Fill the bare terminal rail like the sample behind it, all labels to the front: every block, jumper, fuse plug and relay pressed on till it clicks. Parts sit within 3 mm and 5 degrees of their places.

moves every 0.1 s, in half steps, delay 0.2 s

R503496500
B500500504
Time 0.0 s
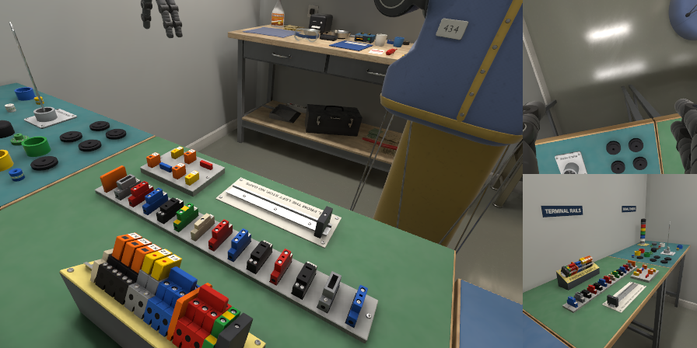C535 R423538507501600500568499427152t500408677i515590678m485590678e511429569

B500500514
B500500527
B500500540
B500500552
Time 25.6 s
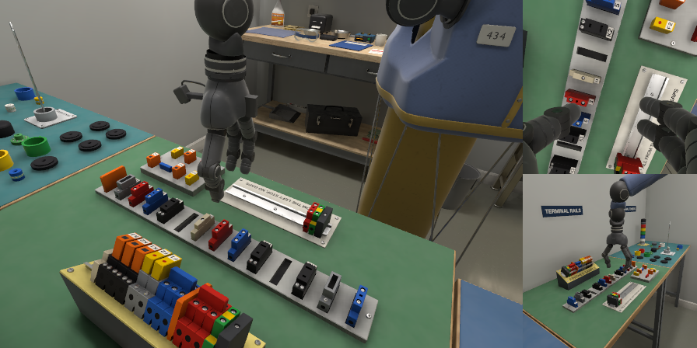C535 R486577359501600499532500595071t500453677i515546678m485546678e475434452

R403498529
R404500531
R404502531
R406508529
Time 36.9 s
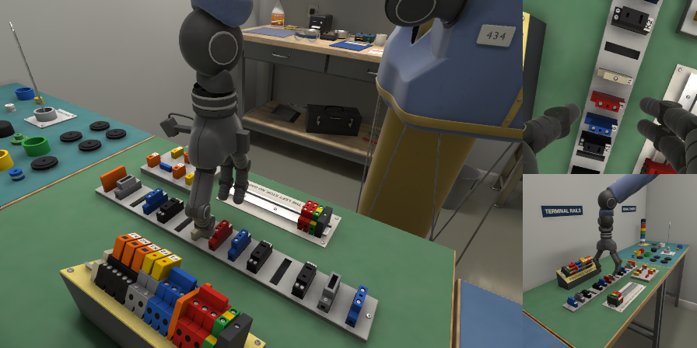C535 R486586344501600500532500595071t500452677i515546678m485546678e477436435

hold
hold
R501518502
R501538502
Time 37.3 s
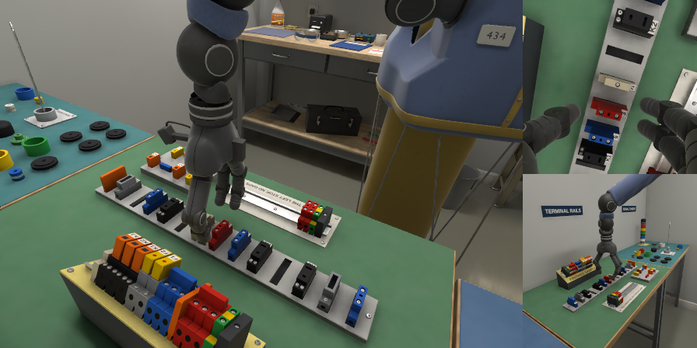C535 R485588344501600500532500595071t500452677i515546678m485546678e476437434

R501544502501500502500
R503534500
R503516500
R503502503
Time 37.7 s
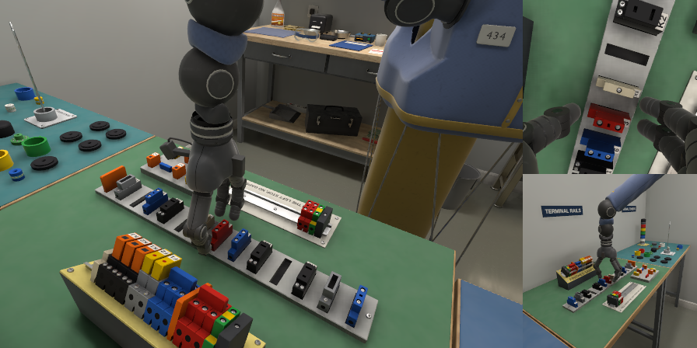C535 R485596344500600501532500595071t500452677i515546678m485546678e475440430

hold
hold
Rt500512500i500513500m500488500
R502498499m500486500
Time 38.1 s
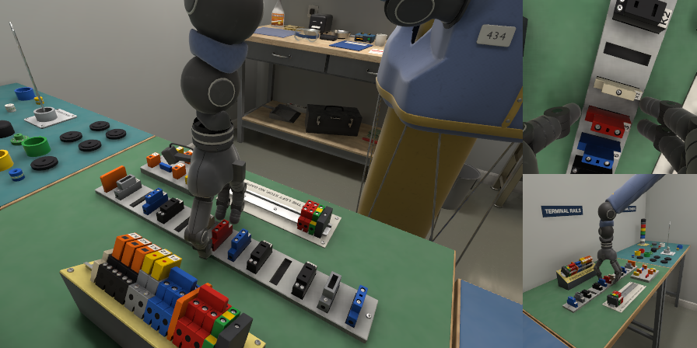C535 R485597345500600500532500595071t500452677i515546678m485546678e475442430

hold
hold
Rt500504499m500493499
Rt500505498m500490498
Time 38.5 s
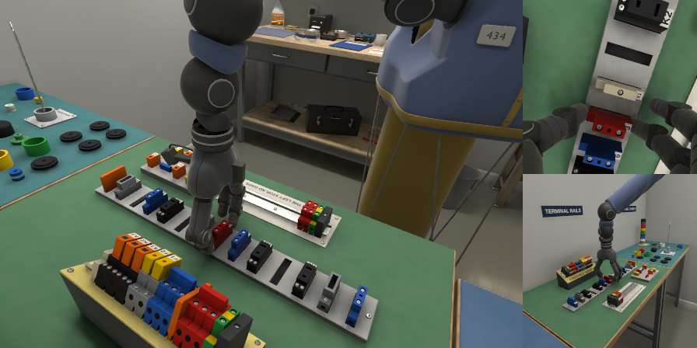C535 R485597344500600500532500595062t500462677i515558678m485536679e475442429

Rt500507498m500488498
Rt500508497m500486496
Rt500510498m500484496
Rt500511498m500483495
hold
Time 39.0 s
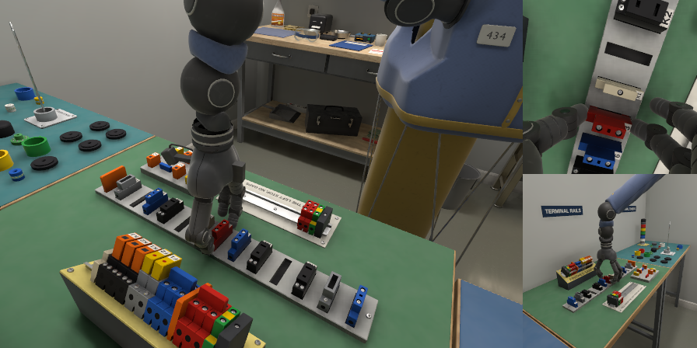C535 R485597344500600500532500595061t500462676i515558678m485534678e475442429

hold
R504474502
R505452503
R524432511
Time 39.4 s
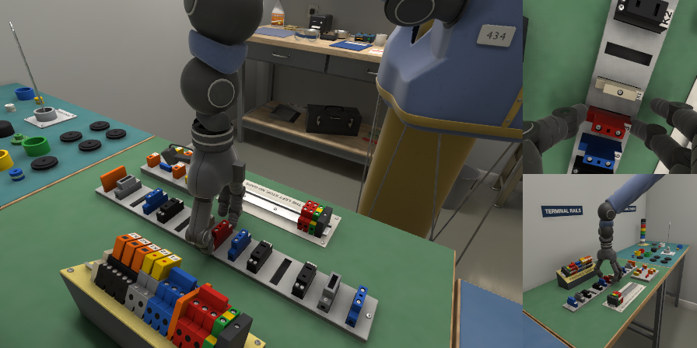C535 R485597344500600500532500595061t500462677i515558678m485534678e475442429

R546430522
R573450534500498500500
R593480543
R602500547
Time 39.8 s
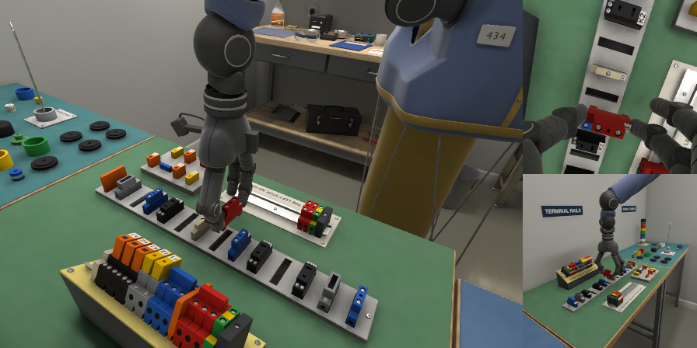C535 R491584347500600500532501595061t500462677i515558678m485534678e477435436

R603506548
R598520545502498499500
R588534542
R559544529
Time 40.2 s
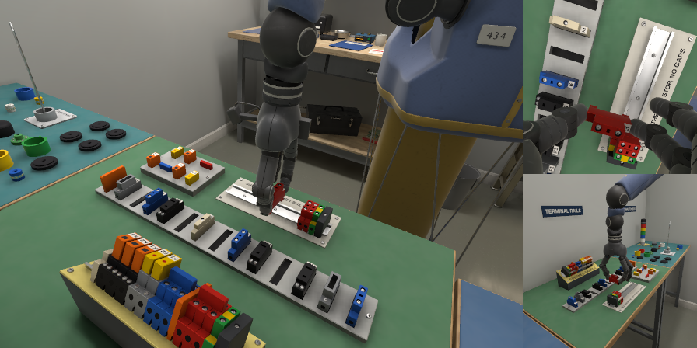C535 R512584357499600500531501595061t500462677i515558678m485534678e478433438

R530544512
R511526504
R504508502
hold
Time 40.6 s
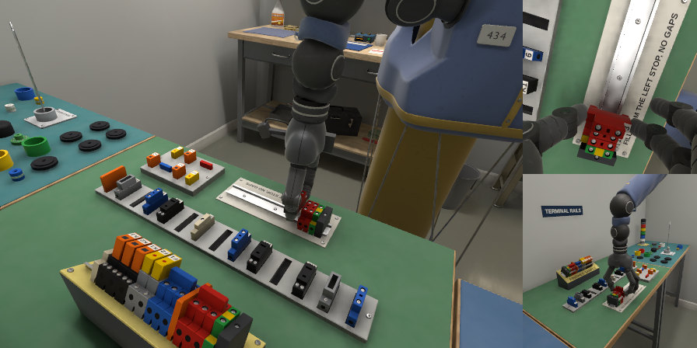C535 R522594362500600500531500595061t500462677i515558678m485534678e477436431

hold
R504498499
R507502497500500503500
R507504497
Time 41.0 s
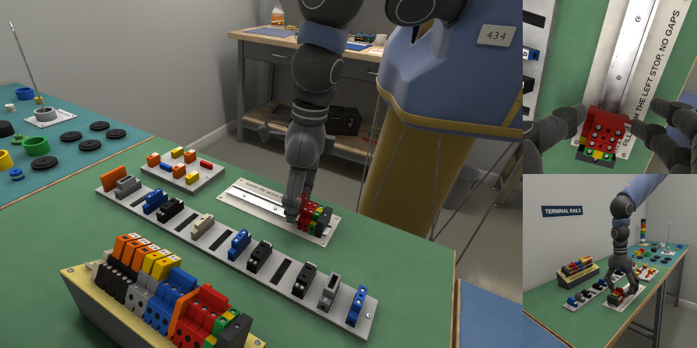C535 R522594362500600500531500595061t500462677i515558678m485534678e477437431

R507504499501500502500
R506504501
R504504502
R503502500
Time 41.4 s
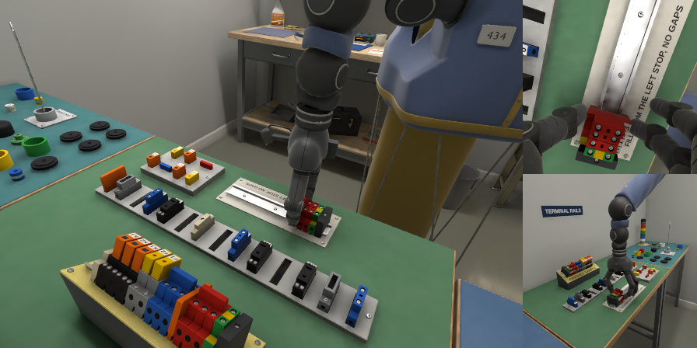C535 R523596362499600501531500595061t500462677i515558678m485534678e478436427

R503502500
hold
hold
hold
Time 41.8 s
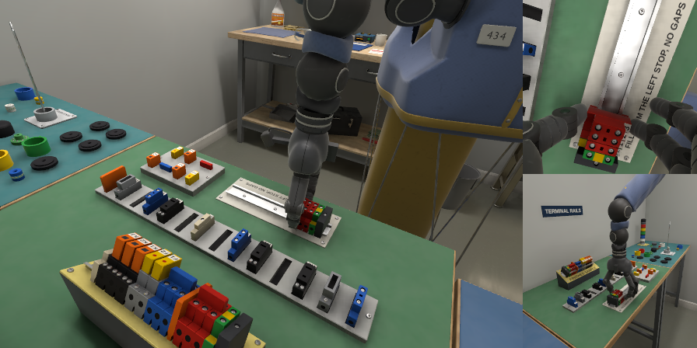C535 R524597362499600501531500595061t500462677i515558678m485534678e478437426

Rt500493500i500488500m500511500
Rt500488500i500486500m500520499
Rt500483500m500524499
Rt500491500m500513500
Rt500501500m500498500
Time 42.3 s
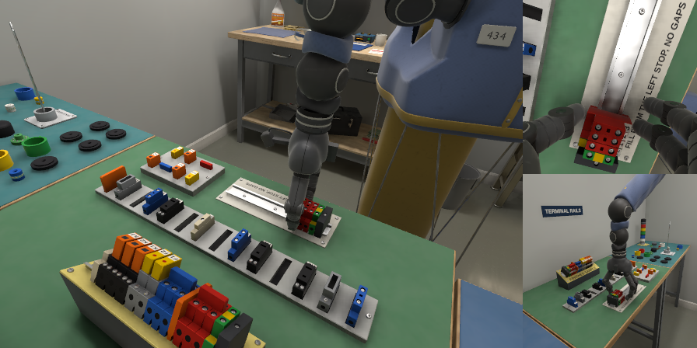C535 R524597362499600501531500595069t500455677i515548678m485545678e478437426

Rm500491501
Rt500505500m500491500
hold
hold
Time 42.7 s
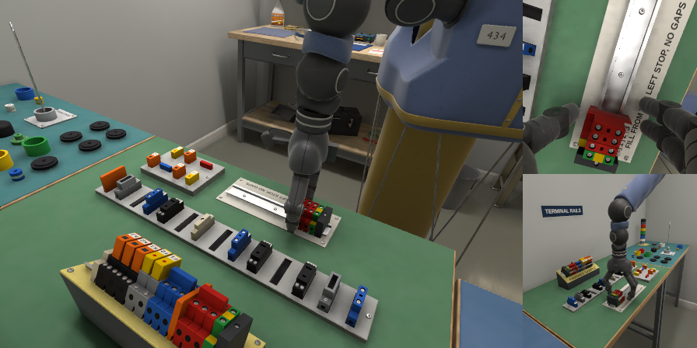C535 R524597362499600501531500595072t500452677i515545678m485548678e478437426

Rm500499500
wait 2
R501480502
R501462502499502498500
R499450496
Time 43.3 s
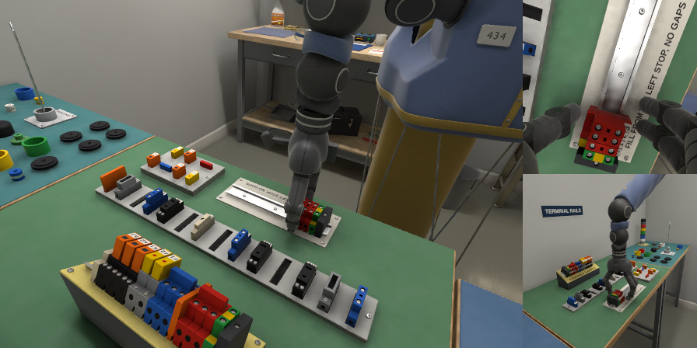C535 R524597362499600501531500595069t500454677i515545678m485545678e478437426

R496450488499502498500
R487466472
R479486458
R479500458
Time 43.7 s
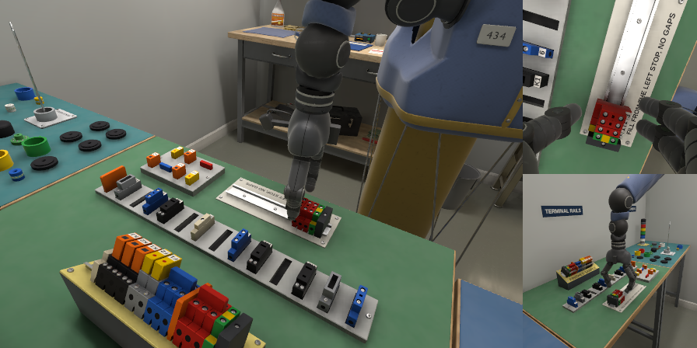C535 R523587360500600500532500595069t500454677i515545678m485545678e479433432

R486506470
R493510485
R499514498
R501516502
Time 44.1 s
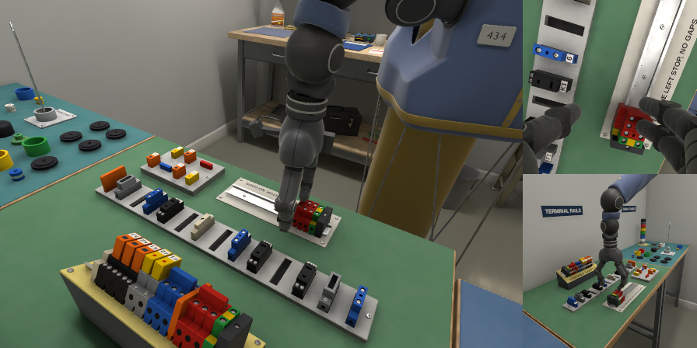C535 R518588351500600500532500595069t500454677i515545678m485545678e480432428

R501522502
R501524502m500501503
R501526502
hold
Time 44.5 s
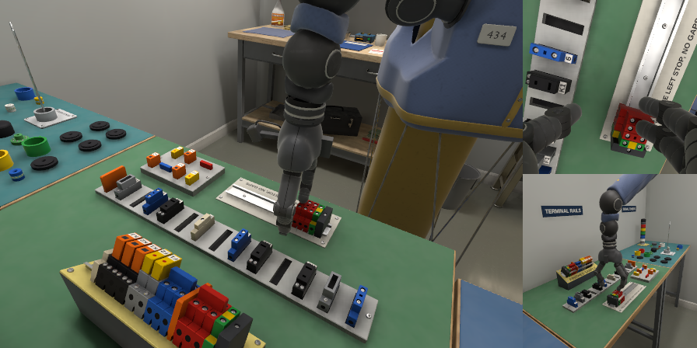C535 R518589352501600502532498595068t500454677i515545678m485544675e480433426

Rm500501505
hold
Rm500501506
R501516502t500499500i500501500m500503506
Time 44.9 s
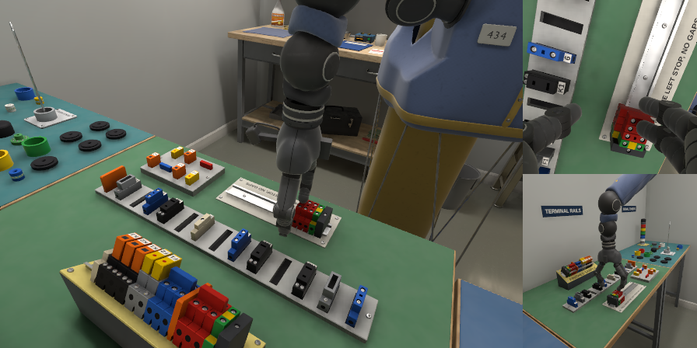C535 R518589351502600503532496595068t500454677i515545678m485545675e480434425

R498484504
R489452509m500503505
R462440520t500499500i500501500m500501500e484492582
R434446530m500499498
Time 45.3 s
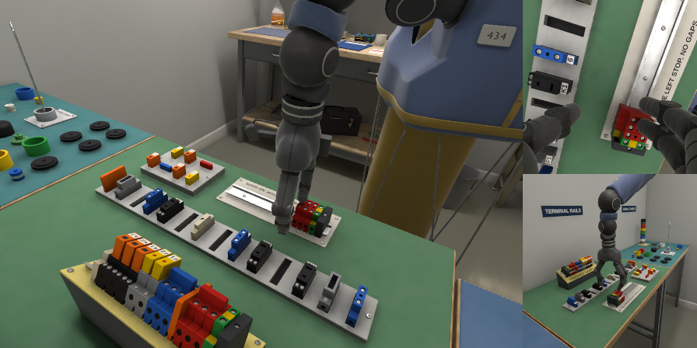C535 R517587351502600502532497595071t500453677i515545678m485547681e481433426

R414472533m500499497
R405488532m500499498
R403496532
R404498534
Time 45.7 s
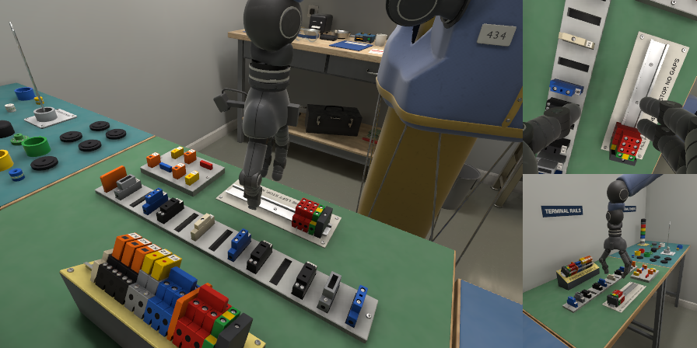C535 R502579357501600500532500595071t500453677i515546678m485546679e477433444

R402496535
R402496535
R401496536
R401496536
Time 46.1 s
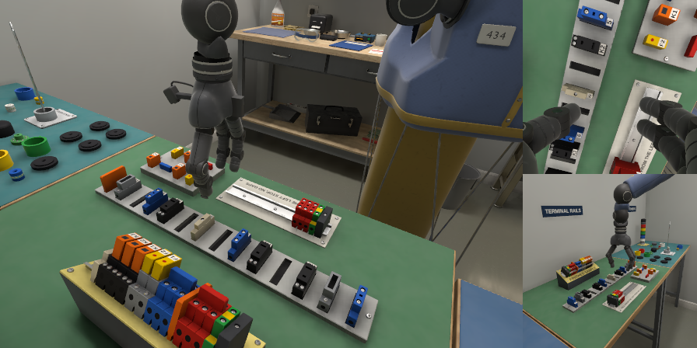C535 R481579363501600499532500595071t500453677i515546678m485546679e473437457

R404496534
R404496534
R402496535
R404496536e500502503
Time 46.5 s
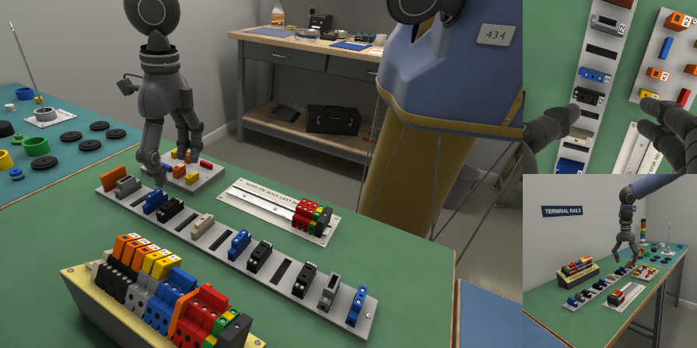C535 R460579370501600499532500595071t500453677i515546678m485546679e472440466

R404500536e499504498
R404504534e493514495
R408516533
R419526529
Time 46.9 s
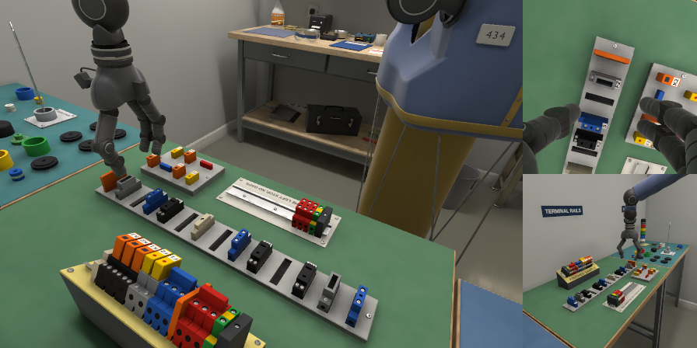C535 R438579377501600500532500595071t500453677i515546678m485546679e472440469

R445534521
R474536513
R494522505
hold
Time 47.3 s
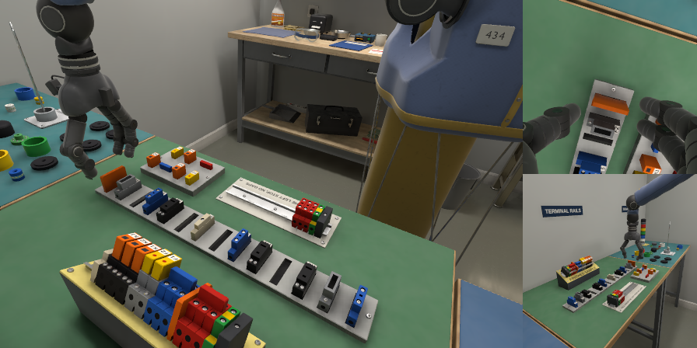C535 R423586382501600500532500595071t500453677i515546678m485546679e470445468

hold
hold
R501518502
R501538502
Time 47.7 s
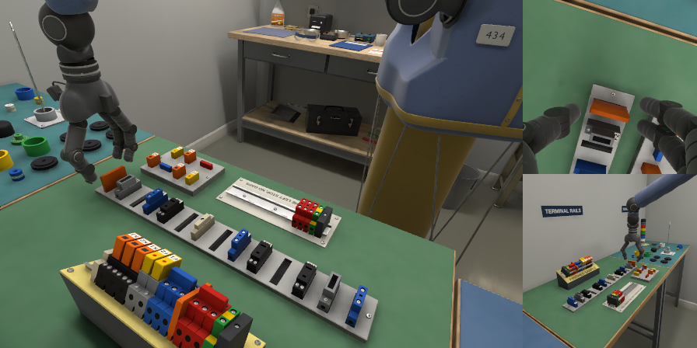C535 R422588382500600500532500595071t500453677i515546678m485546679e469447468

R503544503
R504534502
R504518502
hold
